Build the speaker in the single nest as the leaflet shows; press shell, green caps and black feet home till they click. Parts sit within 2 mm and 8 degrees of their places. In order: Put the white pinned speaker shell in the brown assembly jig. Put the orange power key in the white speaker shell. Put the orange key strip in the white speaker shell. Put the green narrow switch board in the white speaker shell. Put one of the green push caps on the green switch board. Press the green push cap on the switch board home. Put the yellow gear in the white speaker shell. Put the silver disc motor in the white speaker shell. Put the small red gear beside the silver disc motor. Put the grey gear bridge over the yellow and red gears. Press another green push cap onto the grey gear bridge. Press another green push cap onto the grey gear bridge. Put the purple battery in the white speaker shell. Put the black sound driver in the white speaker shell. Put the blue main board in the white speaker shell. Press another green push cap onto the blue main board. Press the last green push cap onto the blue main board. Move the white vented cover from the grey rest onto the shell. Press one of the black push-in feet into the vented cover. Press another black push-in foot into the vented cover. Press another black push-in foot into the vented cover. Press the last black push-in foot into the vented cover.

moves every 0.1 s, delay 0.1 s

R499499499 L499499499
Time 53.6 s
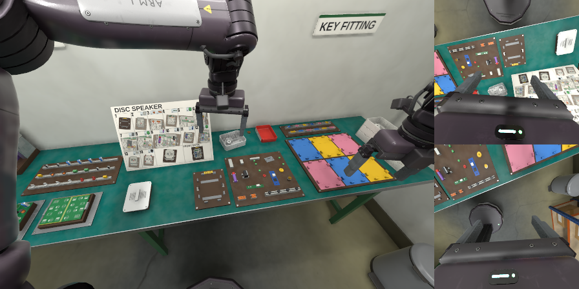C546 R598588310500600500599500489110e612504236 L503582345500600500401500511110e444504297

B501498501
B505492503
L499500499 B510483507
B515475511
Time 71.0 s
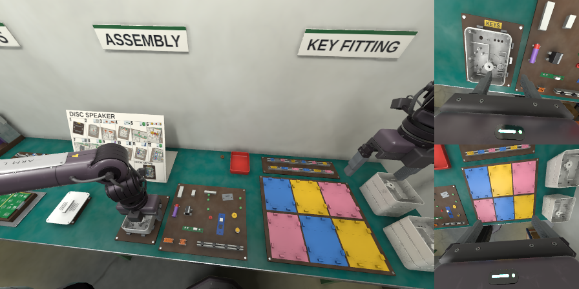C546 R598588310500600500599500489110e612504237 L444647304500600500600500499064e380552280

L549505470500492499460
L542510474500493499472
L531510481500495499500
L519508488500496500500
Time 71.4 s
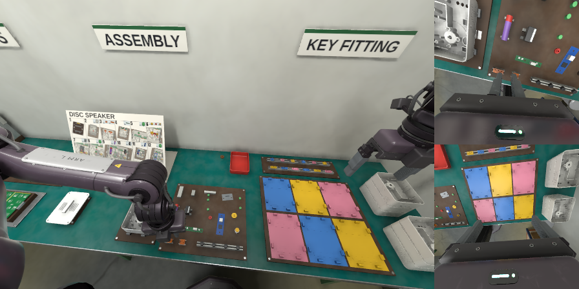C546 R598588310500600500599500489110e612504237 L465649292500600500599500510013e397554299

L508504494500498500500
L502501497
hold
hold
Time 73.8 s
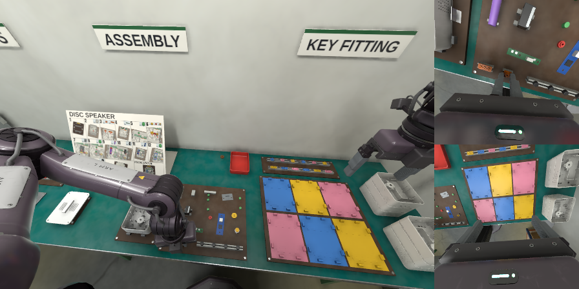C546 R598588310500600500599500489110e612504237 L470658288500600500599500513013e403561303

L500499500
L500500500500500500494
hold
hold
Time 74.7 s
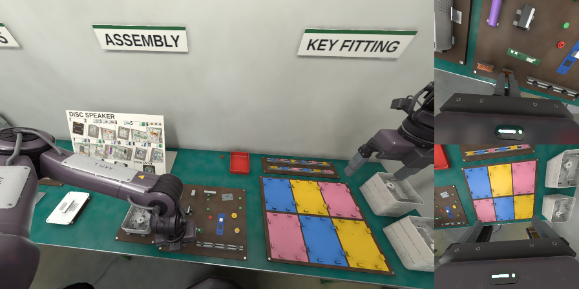C546 R598588310500600500599500489110e612504237 L470657289500600500599500513007e403561303

hold
L500500499
hold
L499499499
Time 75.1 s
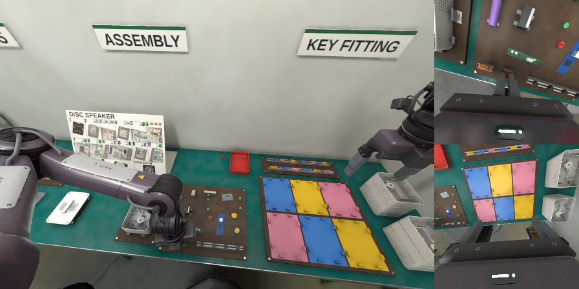C546 R598588310500600500599500489110e612504237 L470657289500600500599500513007e404561303

L499494499
L498487500
L490477506
L480472513e476477483
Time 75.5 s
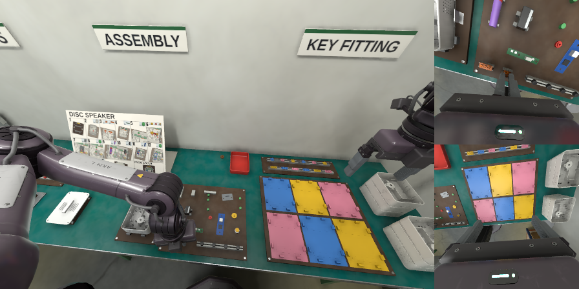C546 R598588310500600500599500489110e612504237 L470655289500600500599500513007e403559303

L469480521
L461492528
L455499533
L452500535
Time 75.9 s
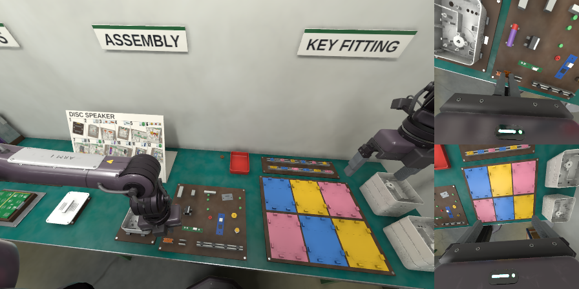C546 R598588310500600500599500489110e612504237 L458646298500600500599499513007e389552292

L452500535
L454500535
L458500531
L464500526
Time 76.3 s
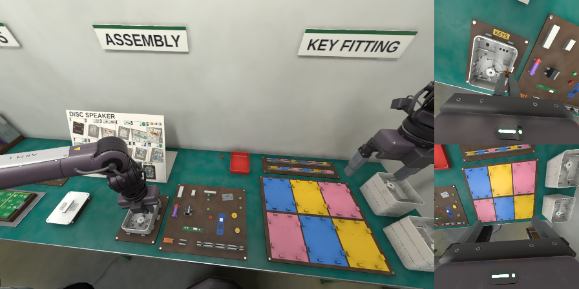C546 R598588310500600500599500489110e612504237 L435647316501600500599499514007e378552275

L473502519
L483504512
L492503505e502498502
L498501501e503495504
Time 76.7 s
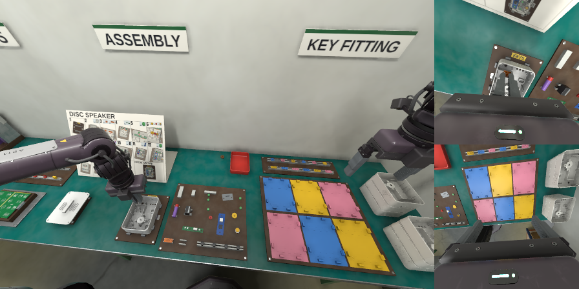C546 R598588310500600500599500489110e612504237 L425648323501600500599499513007e377553273

Le502497504
hold
hold
hold
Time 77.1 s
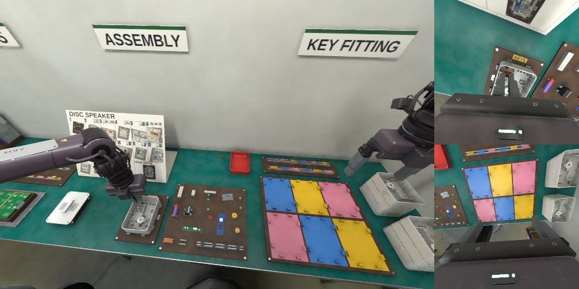C546 R598588310500600500599500489110e612504237 L424648323500600500599500513007e377551274

hold
hold
L501499498
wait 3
L501504500
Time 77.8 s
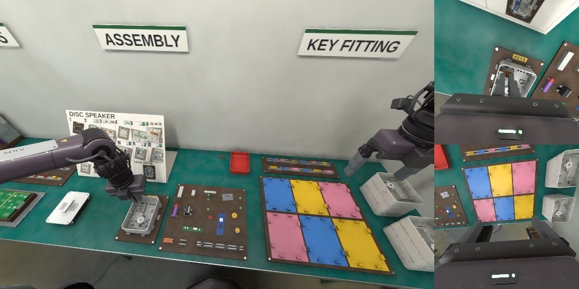C546 R598588310500600500599500489110e612504237 L425648323500600500599500513007e377551274

L501509501500499500500
L501508502
L501505503
L501502503
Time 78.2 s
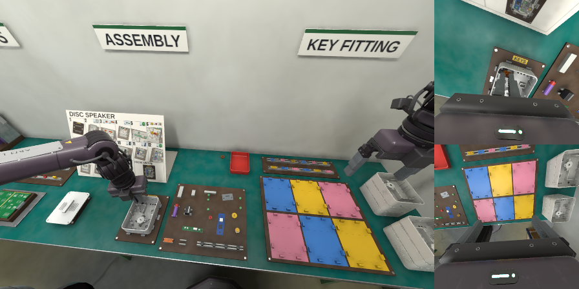C546 R598588310500600500599500489110e612504237 L425651324500600500599500514007e378552276

L501500502
hold
L500499500
hold
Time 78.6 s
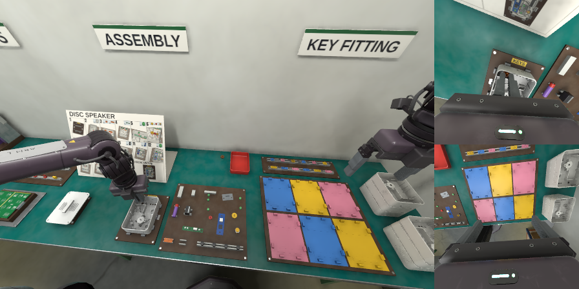C546 R598588310500600500599500489110e612504237 L425652325500600500599500514007e379552277

hold
L499501498
L499504495
L499507494
L499508496
L499505497
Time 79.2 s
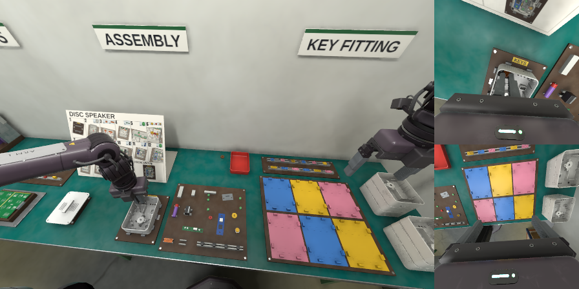C546 R598588310500600500599500489110e612504237 L425654324500600500599500514007e378553276

hold
hold
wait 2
L500499500
L500498500
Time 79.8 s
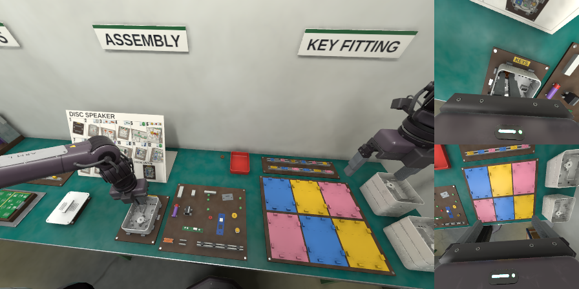C546 R598588310500600500599500489110e612504237 L425655323500600500599500514007e378553276

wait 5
L500500499500500500505
hold
L500499499
hold
hold
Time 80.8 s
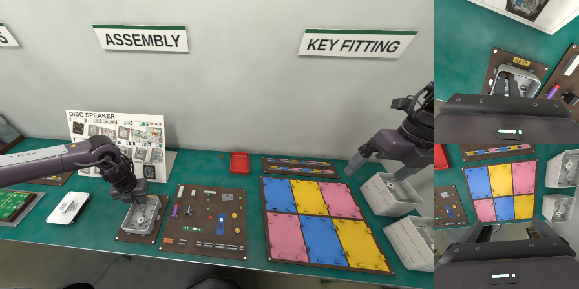C546 R598588310500600500599500489110e612504237 L425655324500600500599500514007e378553276

hold
hold
hold
L500496499
L500491499
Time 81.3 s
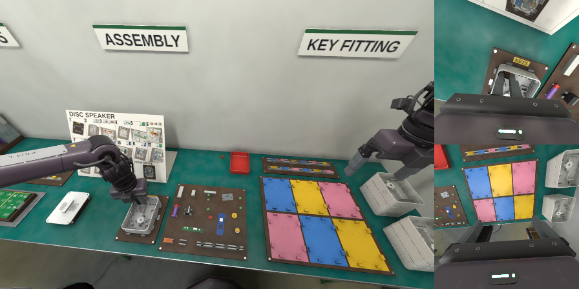C546 R598588310500600500599500489110e612504237 L425655324500600500599500514012e378553276

L500484499
L502480498500499500504
L507484492500493500500
L513490486500484500500
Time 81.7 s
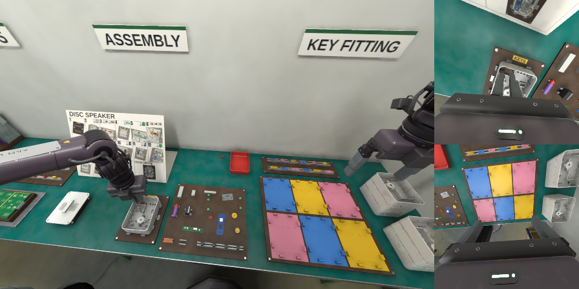C546 R598588310500600500599500489110e612504237 L425648323500600500599500516012e377552274

L521495478500475500500
L528499472500468500500
L533500469500463500500
Re499499503 L534500467499461500500e509500517
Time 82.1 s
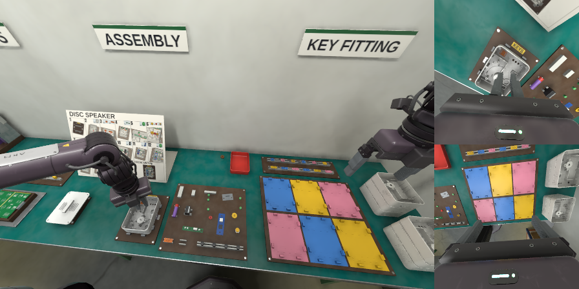C546 R598588310500600500599500489110e612504237 L434646315500600501588499548016e377552274

L534500466499460500500e512501521
L534501466500460500500e514503524
L531507469500463499500e516505524
L526511474500468499500
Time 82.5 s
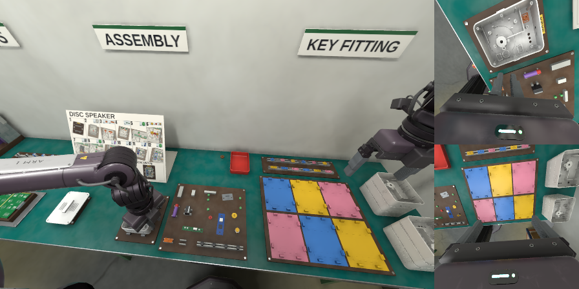C546 R598588310500600500599500489110e612504237 L449647301500600500546500589016e382553283

L519511480500477500500
L512508487500485500500
L506504493
L501501497500498499500
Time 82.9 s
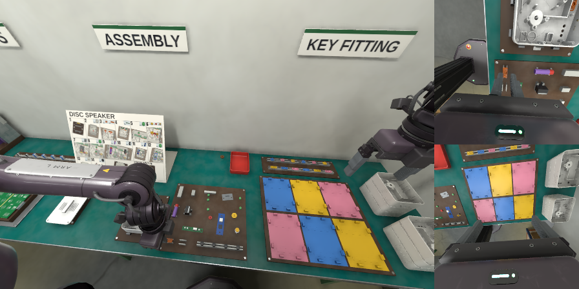C546 R598588310500600500599500489110e612504237 L458651292500600501511499599016e389557291

hold
hold
hold
hold
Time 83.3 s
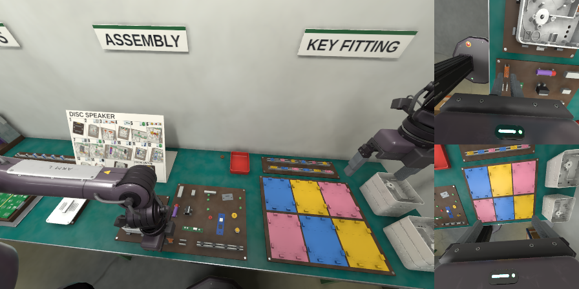C546 R598588310500600500599500489110e612504237 L458651291501600501509499600016e389557291

L500500500
hold
hold
L499506499
L499512499
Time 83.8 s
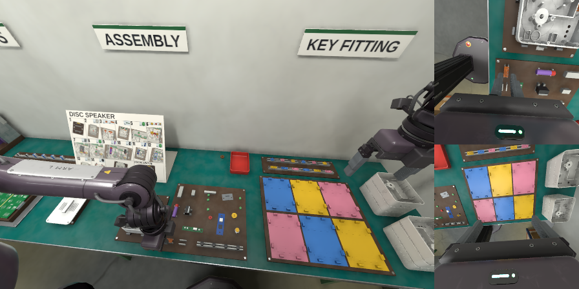C546 R598588310500600500599500489110e612504237 L458652292501600501509499600016e389557291

L499512499
L499509499
L499506499
L499504499
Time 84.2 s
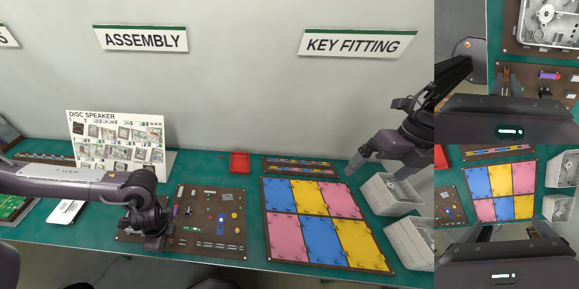C546 R598588310500600500599500489110e612504237 L458656292501600501509499600016e389559291

hold
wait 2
L500499499500500500484
hold
hold
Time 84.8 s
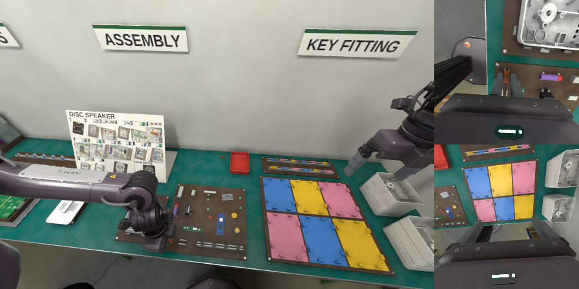C546 R598588310500600500599500489110e612504237 L458658292501600501509499600016e389560291

hold
hold
hold
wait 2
L500494500
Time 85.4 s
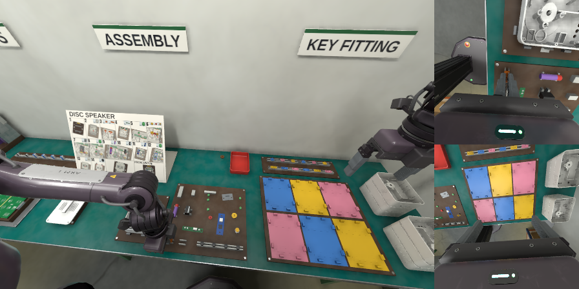C546 R598588310500600500599500489110e612504237 L458657291501600501509499600004e389560291

L498487501
L493477507
L488472516502500500500
L481480526504500500500
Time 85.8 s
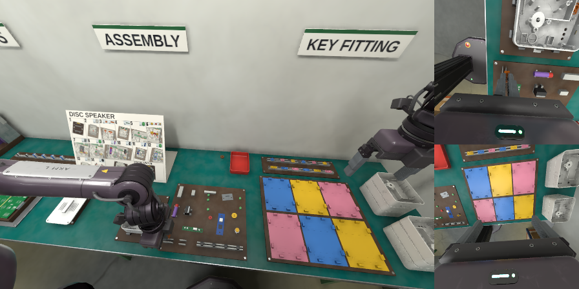C546 R598588310500600500599500489110e612504237 L456650294501600501509499600004e387557289

L475492534504500500500
L471499540505500500500e487494480
L470500541505500500500
L472500538505500500500
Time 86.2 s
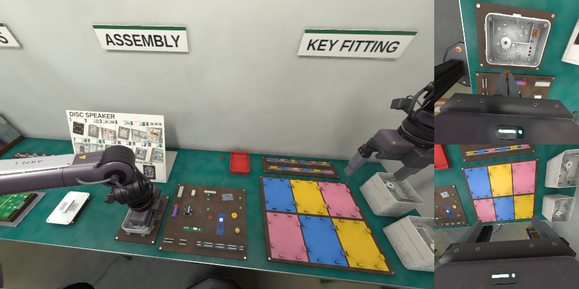C546 R598588310500600500599500489110e612504237 L445647310501600508509492599004e381554280

L476500532505500500500
L483502523504499500500
L489504515
L494503507501500500500
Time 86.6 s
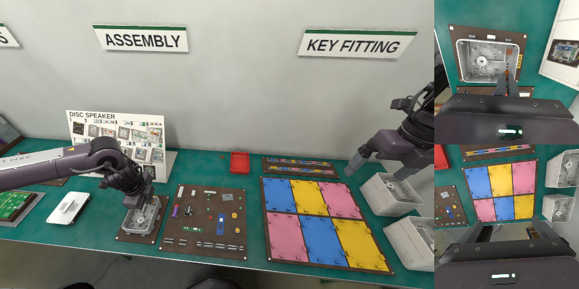C546 R598588310500600500599500489110e612504237 L435648323501599513509487599004e378554275

hold
hold
hold
hold
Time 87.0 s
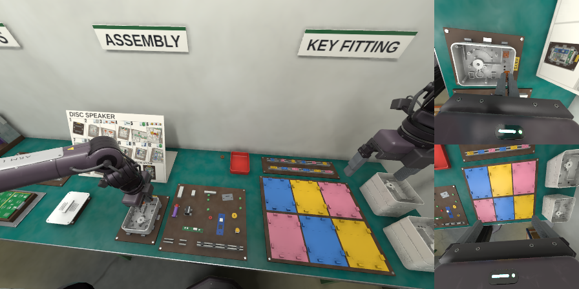C546 R598588310500600500599500489110e612504237 L435648324501599514509486599004e377554275

hold
hold
L501499498
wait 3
L500508500
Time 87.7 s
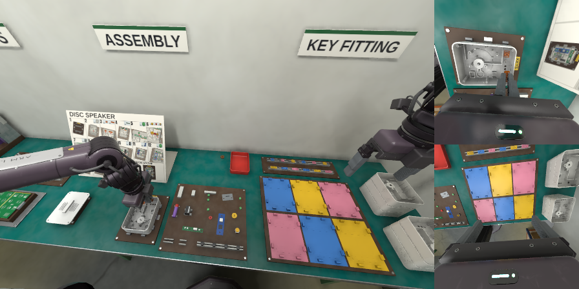C546 R598588310500600500599500489110e612504237 L435648324501599514509486599004e377554275

L500516500
L500519499
L500517499
L500511499
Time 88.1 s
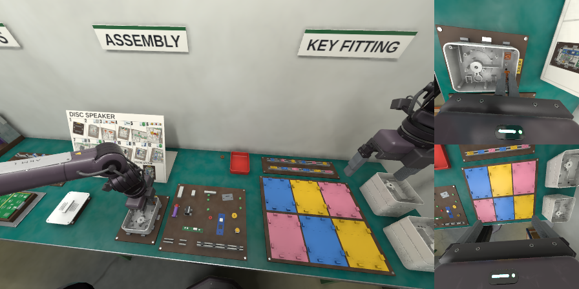C546 R598588310500600500599500489110e612504237 L435655324501599513509487599004e378555276

L500506499
L500504499
L500504499
hold
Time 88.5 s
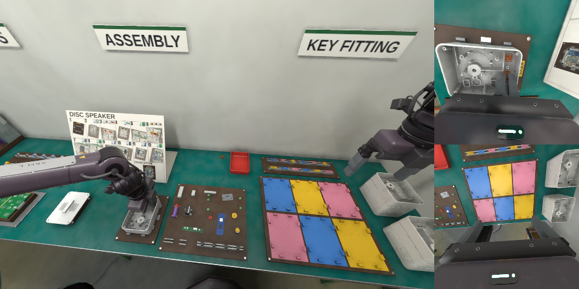C546 R598588310500600500599500489110e612504237 L435659324501599514509486599004e379557277

hold
hold
L500500499500500500510
L500499499500500500505
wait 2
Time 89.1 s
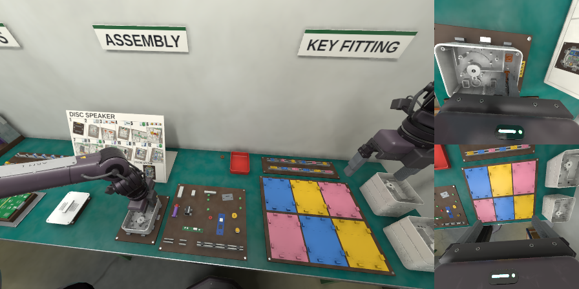C546 R598588310500600500599500489110e612504237 L435659324501599514509486599006e379557277

L500500501501500500500
hold
L500500499
hold
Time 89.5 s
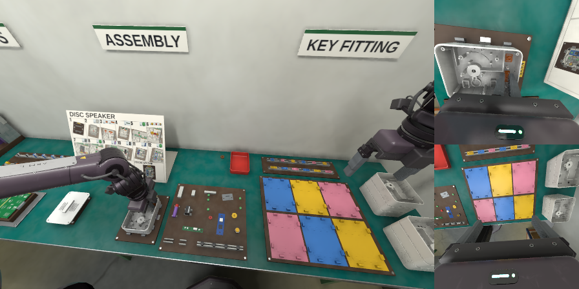C546 R598588310500600500599500489110e612504237 L435659324501599514509486599008e379557277

hold
L500495499
L500489499
L500482499
L500478499
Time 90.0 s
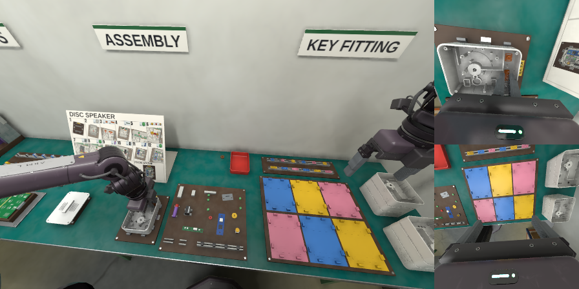C546 R598588310500600500599500489110e612504237 L435657324501599514509486599008e378556276

L500476499
L501477499500500500510
L509483495499500500500e504493507
L518490490498500500500e508494514
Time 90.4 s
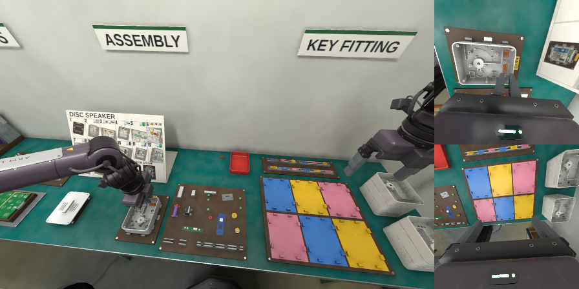C546 R598588310500600500599500489110e612504237 L435647324501599514509486599008e377554274

L529495485497501500500e513497524
L538498481497501501500e521498533
L544500477497501501500e527499538
L546501476496501500500e532500539
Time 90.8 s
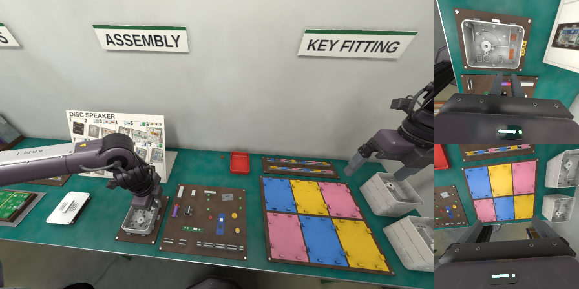C546 R598588310500600500599500489110e612504237 L447644318501599510510490599018e383552283

L547504475496501500500e538499539
L546509475496500500500e544498539
L541512478496500500500e543503533
L535513481496501500500e538508525
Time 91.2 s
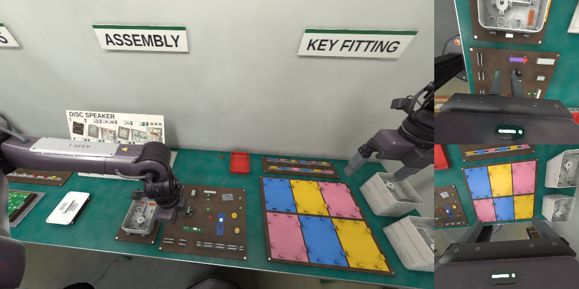C546 R598588310500600500599500489110e612504237 L468647307500600505511495599018e399552300

L526511486e527509517
L516508491499500499500e517506509
L507504495e507503504
hold
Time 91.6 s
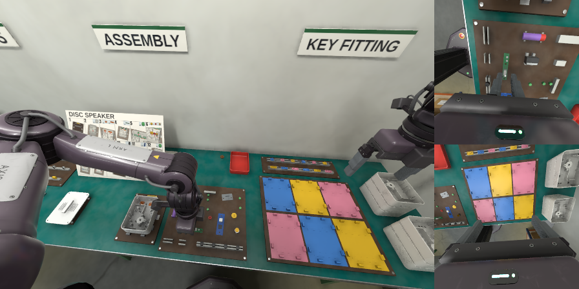C546 R598588310500600500599500489110e612504236 L480651301500600501512499599018e412554309

hold
hold
hold
hold
hold
